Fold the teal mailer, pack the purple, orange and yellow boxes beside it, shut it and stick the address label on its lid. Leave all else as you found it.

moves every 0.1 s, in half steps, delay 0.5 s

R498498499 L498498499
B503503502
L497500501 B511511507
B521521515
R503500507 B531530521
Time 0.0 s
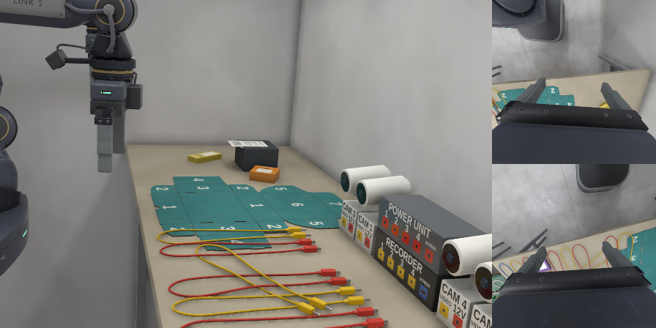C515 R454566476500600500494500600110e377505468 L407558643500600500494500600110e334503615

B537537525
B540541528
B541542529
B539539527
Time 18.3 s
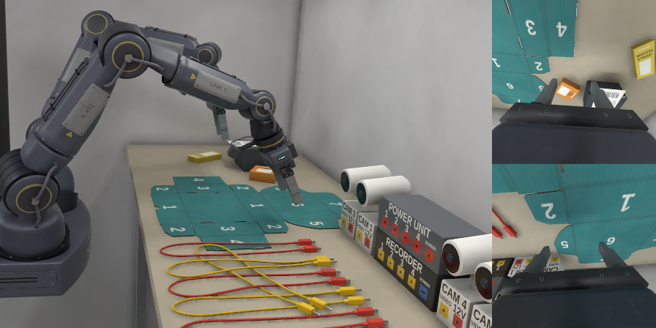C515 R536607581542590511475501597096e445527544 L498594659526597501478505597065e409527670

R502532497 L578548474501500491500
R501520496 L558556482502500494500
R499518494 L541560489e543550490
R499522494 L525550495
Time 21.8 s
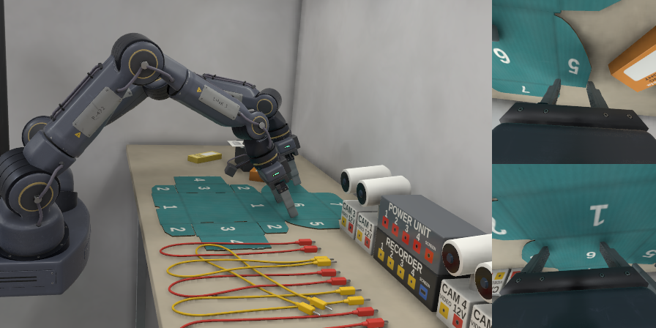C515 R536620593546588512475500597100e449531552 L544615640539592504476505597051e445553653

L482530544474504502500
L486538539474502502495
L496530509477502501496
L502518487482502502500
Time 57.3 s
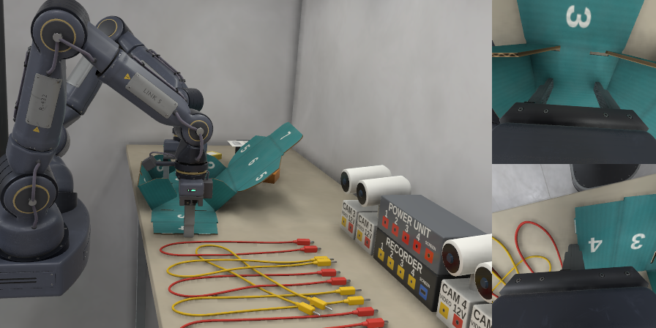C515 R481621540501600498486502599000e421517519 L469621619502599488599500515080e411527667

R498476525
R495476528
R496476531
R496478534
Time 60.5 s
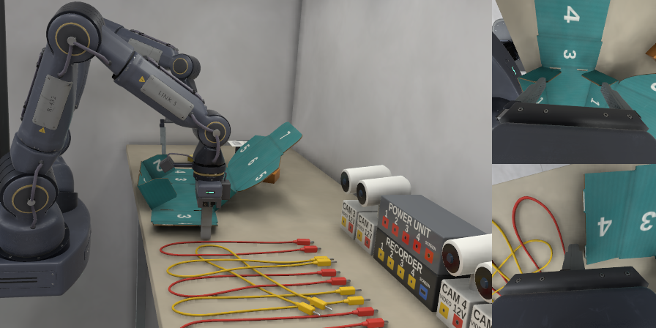C515 R490621539500600500486500599000e427518521 L468601637507598483599496514109e392522671

L496520492501500503468
L497520493499500502500
L499520494499500502480
L499520497
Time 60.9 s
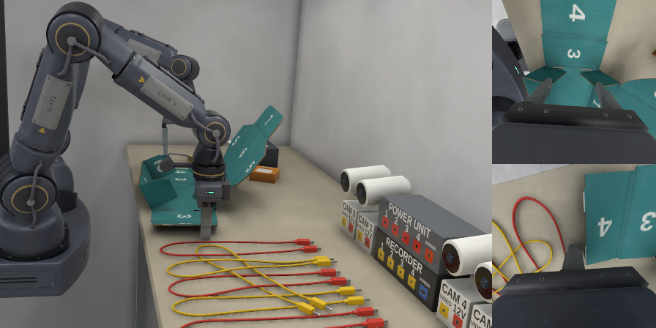C515 R490621539500600500486500599000e427518521 L466602636504598483599499514071e393522671

L498516499500500500495
L497518501
L497516501
L497516501
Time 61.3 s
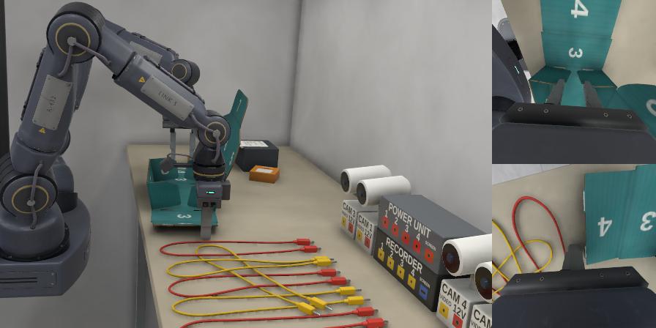C515 R490621539500600500486500599000e427518521 L466605635503598482599500514024e394522671

hold
hold
R497496512
R493490524501500498500
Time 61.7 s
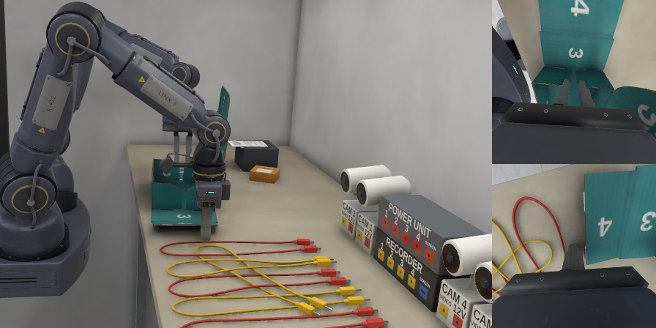C515 R490621539500600500486500599000e427518521 L466607634503598482599500514018e395522671

R488474528512500493500
R486454527524500490500
R491432542531502483500
R498416559532504478500
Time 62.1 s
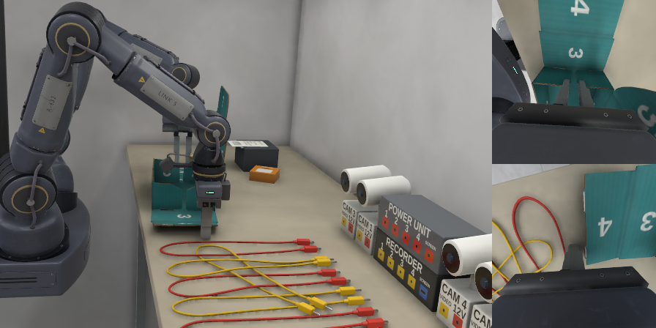C515 R490621540500600500486500599000e427518521 L466607634503598482599500514017e395523671

R494412576527504475500
R486420585519506472500
R481438589510506471500
R481458589499506470500
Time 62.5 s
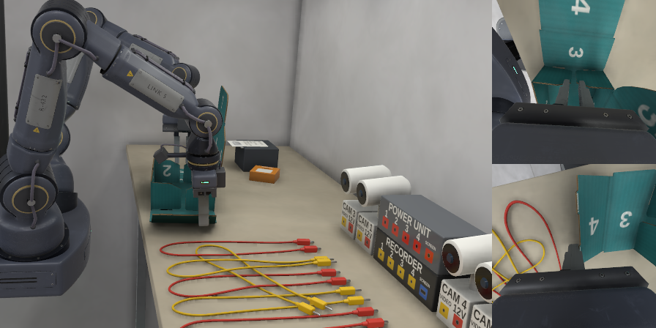C515 R488611547509599515486487598000e418516516 L466607634503598482599500514017e395523671

R483478590487506469500
R483492590481506468500
R485508579476504467500
R488516567476502467500
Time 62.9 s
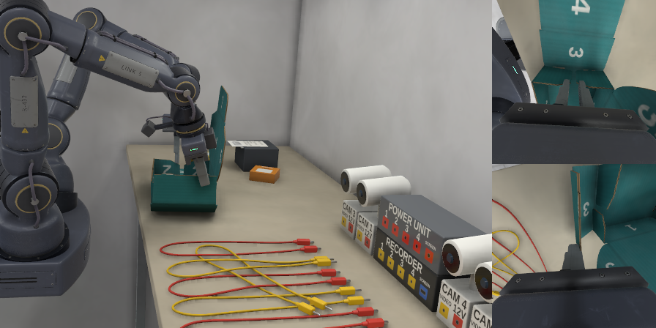C515 R486595564530591528486476596000e405516509 L466607634503598482599499514017e395523671

R492512540486500478500
hold
R501502498
hold
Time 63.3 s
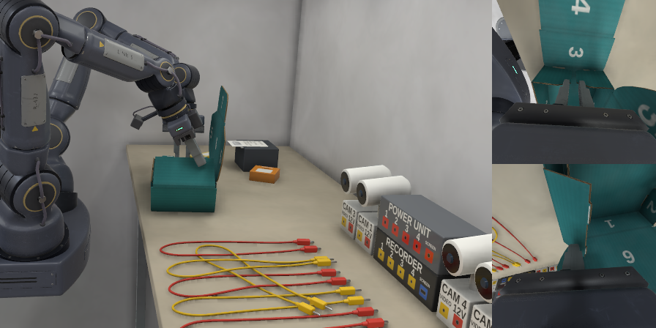C515 R483592583552584514486492599000e410515515 L466607634503598482599499514017e395523671

R501502498499500502510
R498508503499502502500
R496514507500504500530
R497512498
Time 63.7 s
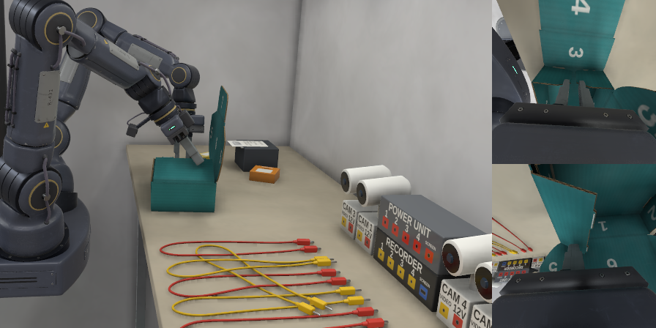C515 R482593588560579509485500599000e413514521 L466607634503598482599499514017e395523671

R500504486500500500540
R503502478499500502527
R502506479499500502527
R501514484
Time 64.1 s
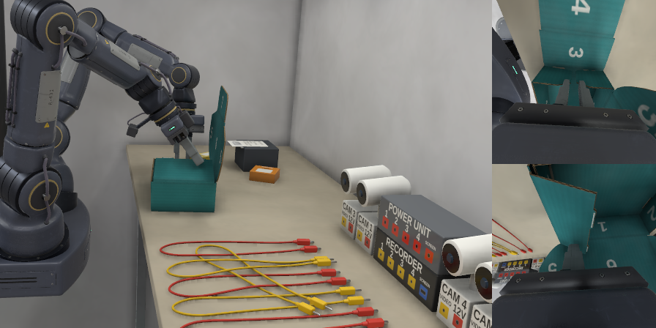C515 R481595589560580508487500599012e413514522 L466607634503598482599499514017e395523671

R501520491500500500504
R501530496498500499500
R500536500496500499495
R498540503491500499500
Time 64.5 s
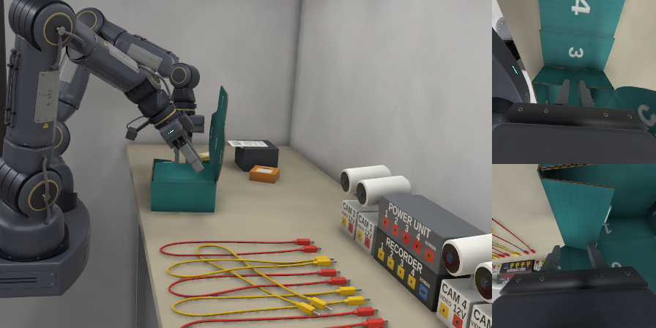C515 R482596585560580508487500599067e412514520 L466607634503598482599499514017e395523671

R498540503491500499487
R499540502488500499500
R500536500487500498486
R501530496488500499500
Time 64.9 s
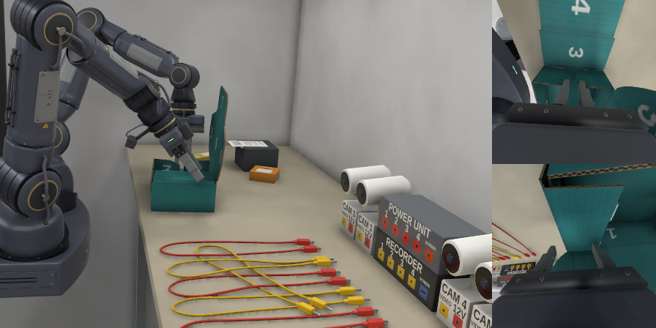C515 R482602584560580507487501599071e414514522 L466607634503598482599499514017e395523671

R501524491491500499493
R500518490494500498500
R498514492497500501490
R501508488500500500483
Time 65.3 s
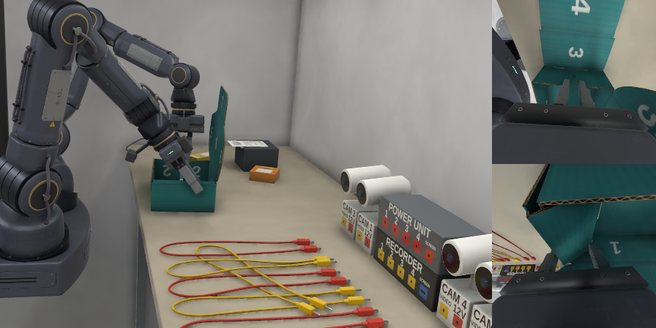C515 R482610585561579500487509599050e419514531 L466607634503598482599499514017e395523671

R501506488500500500490
R502506489498502499490
R501504488497502501490
hold
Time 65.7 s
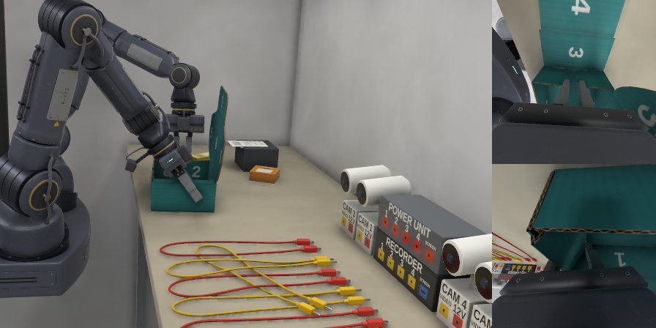C515 R482614583561579497487514598035e421515534 L466607634503598482599499514017e395523671

R501502496496502499495
R501508496
R501512496
R501512496
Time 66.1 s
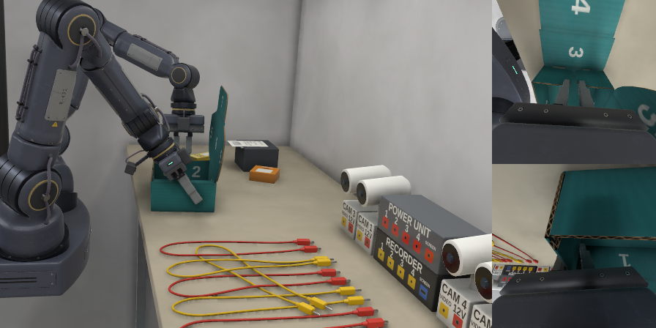C515 R482615581561579499486512598020e420515532 L466607634503598482599499514018e395523671

R499510497
hold
hold
hold
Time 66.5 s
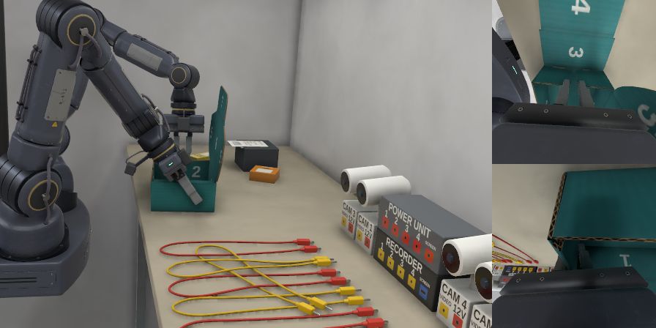C515 R482615581561579498487512598017e421515532 L466607634503598482599499514018e395523671

hold
hold
hold
hold
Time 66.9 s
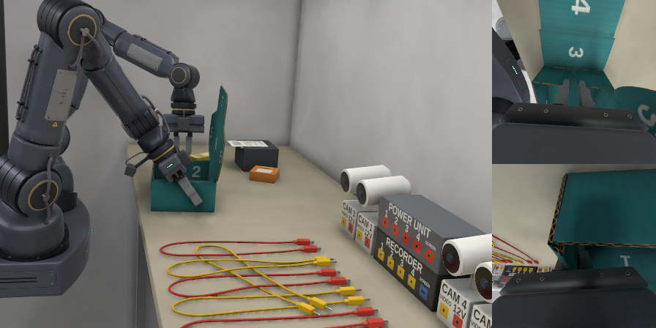C515 R482616581561579498487513598017e421515532 L466607634503598482599499514018e395523671

R499512497
R501518496
R501522496
R502524494498500499500
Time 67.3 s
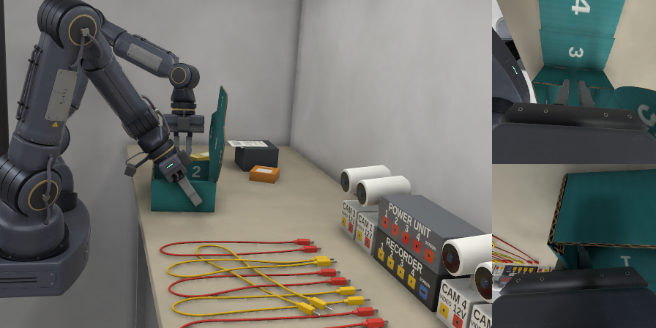C515 R482616581561579498487513598016e421515533 L466607634503598482599499514017e395523671

R502524494
R502524494
R503524495
R503524495
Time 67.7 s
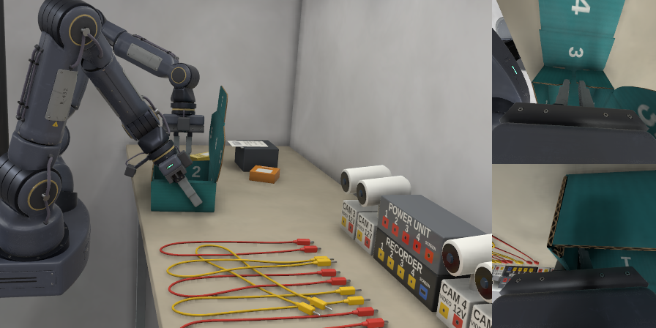C515 R482617580561580497487513598017e421515533 L466607634504598482599499514017e395522671

hold
hold
hold
hold
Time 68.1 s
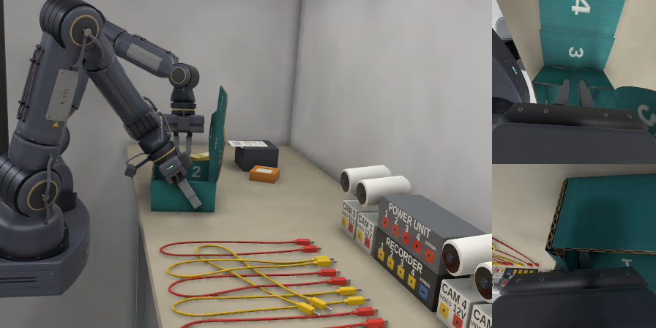C515 R482618580559581496488513598017e422515534 L466607634504598482599499514017e395523671

hold
hold
L494492523504474505500
L491476545504450508496
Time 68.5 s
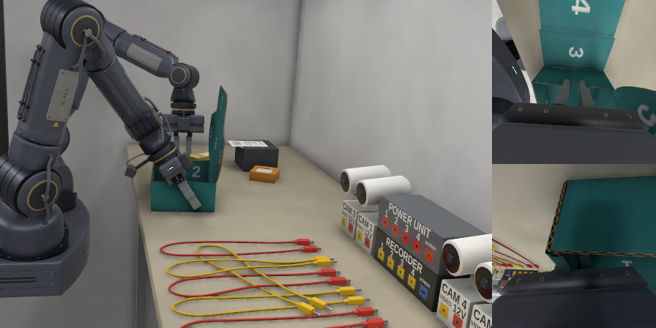C515 R482618580558581497487513598017e422515533 L466607634504598482599499514017e395523671

L492484555505440506500
L493498560505438506491
L492508565505438506500
L493512568505438506500
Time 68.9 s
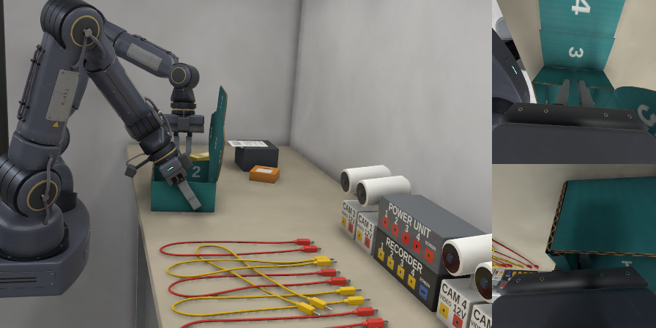C515 R482618580557582497487513598017e422515533 L465606636504598483597500522019e394522671

L494514566505440506500
L494514566505440506497
L494514566505438506500
L495514564504440505495
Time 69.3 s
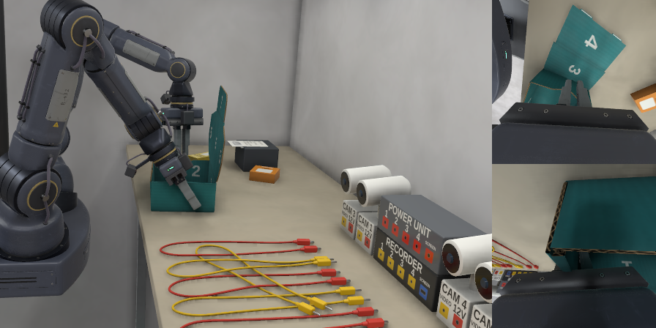C515 R482618580557582497487513598017e422515533 L464605650505599489577503564010e388520670

L494520562504440505500
L493528556505440506500
L495542540505448506500
L499552523504460505500
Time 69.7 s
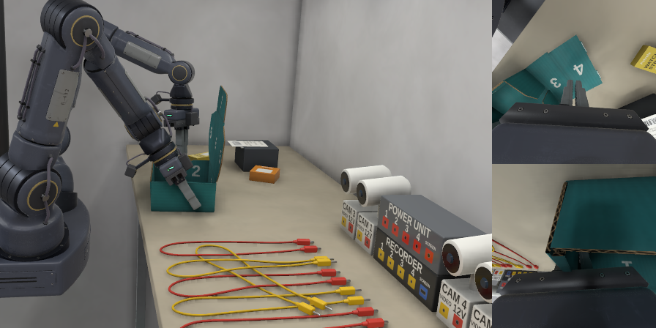C515 R482618580557582497487513598017e422515533 L462608665505600495540503592004e387520670

L499534509502478501500
hold
hold
L501500498
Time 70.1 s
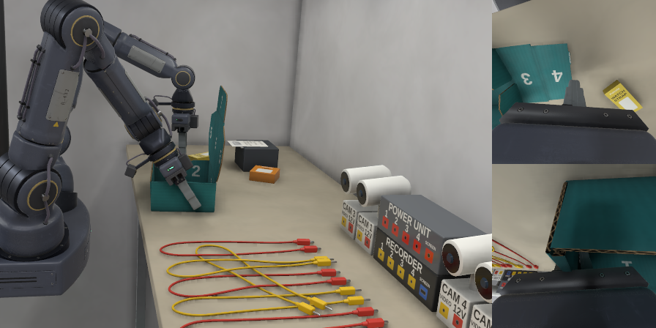C515 R482618580557582497487513598017e422515533 L461615677501600499497501600000e390521671

R506516495 L501502498
R506514495 L503510495501500503500
R506512495 L504518491
L504516483499500502500
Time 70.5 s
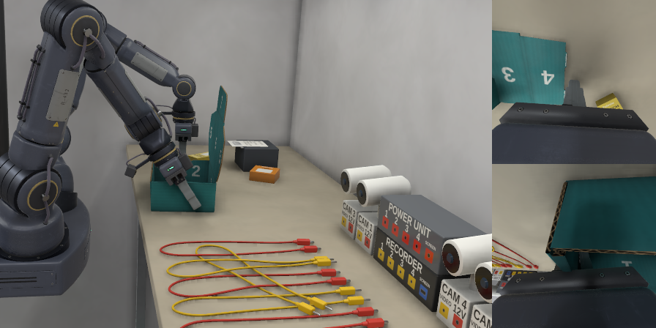C515 R482618580557582497487513598017e422515533 L461619678501600500487500599000e392522672

L504506481
L503502478
L503502478
L502500479
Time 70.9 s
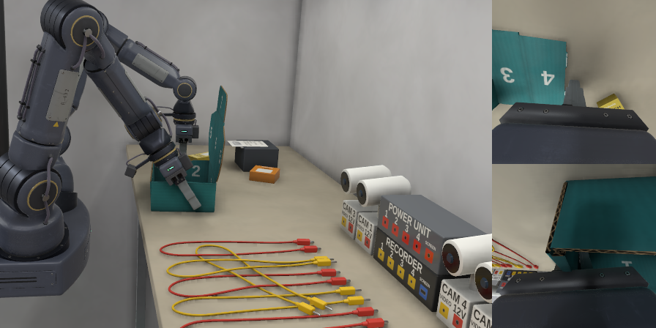C515 R482618580557582497487513598017e422515533 L462621677500600500487500599000e395523672

L502498479
L502494479
L502490482
L502486482
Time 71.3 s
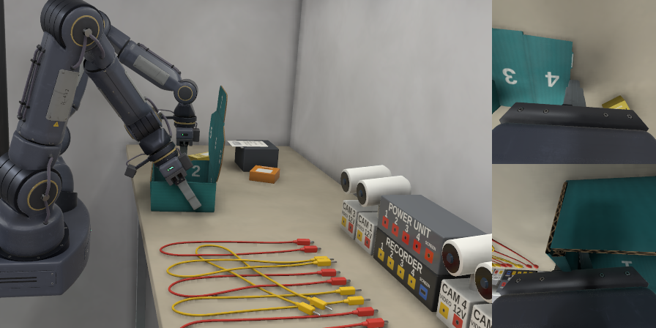C515 R482618580558582497487513598017e422515533 L462622675499600501486499599000e395523672

L504482481
L502478479
L504478481
L503478478
